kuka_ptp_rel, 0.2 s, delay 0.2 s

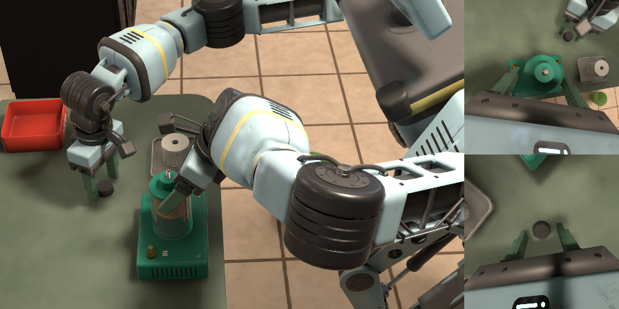R joints 114 6 -91 49 -93 85 -104, 648 -68 823, 0 1 -100, 53 84 1, 58. L joints -34 147 66 123 -108 58 74, 510 81 944, 49 -21 -85, -38 -92 1, 84. Torso joints 362. Base. Camera 505 934 1786, -8 -74 -67, -99 11 0

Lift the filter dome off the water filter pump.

R: PTP_REL {A1 2.42, A2 1.93, A3 2.10, A4 2.73, A5 1.78, A6 1.43, A7 7.24}
R: GRIP(68.0)
L: PTP_REL {A1 -3.68, A2 0.06, A3 2.81, A4 -1.20, A5 -1.75, A6 1.82, A7 -1.19}
SET_torso({t1 -1.7})
